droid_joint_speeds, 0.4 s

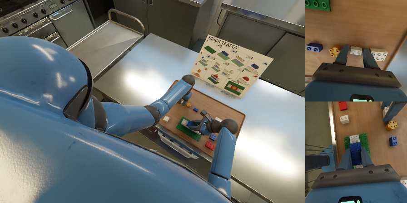R joints -13 4 93 35 -89 104, 452 2 916, -1 59 -81, 100 2 0, 31. L joints -8 26 61 0 -88 4, 585 147 869, 0 0 -100, 6 100 0, 46. Torso joints 787. Base. Camera 85 38 1695, 41 28 -87, 57 -82 0

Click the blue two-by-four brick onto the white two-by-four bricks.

[0.00, 0.00, -0.01, 0.00, 0.00, 0.00, 1.00, 0.00, 0.01, -0.04, 0.00, 0.03, 0.00, 0.51, 0.001, 0.000, 0.000, 0.000]
